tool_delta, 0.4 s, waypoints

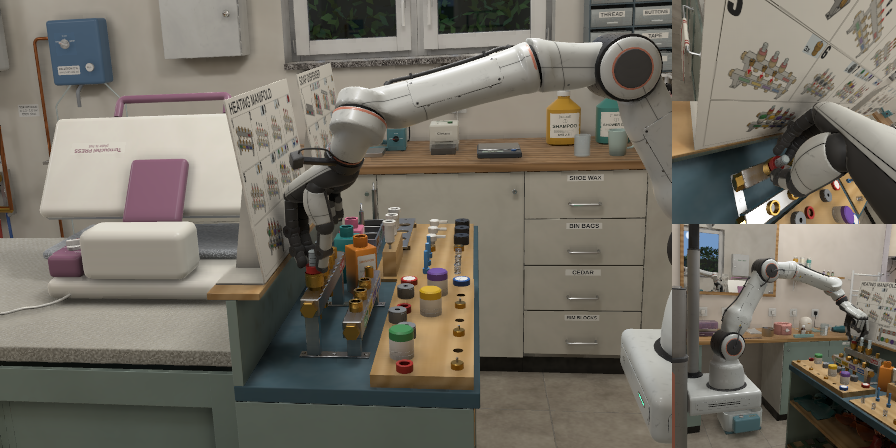R -62 406 1344, -1 100 0, -55 -1 83, 21, tips 19 42 177, 34 84 178, 8 83 178, -14 61 79, -31 60 72. Base. Camera 1435, -1 25 97, 100 5 0

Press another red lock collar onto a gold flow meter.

R497480451500501483513t501496499i500509500m501510500r500496507l500499505 B500500500
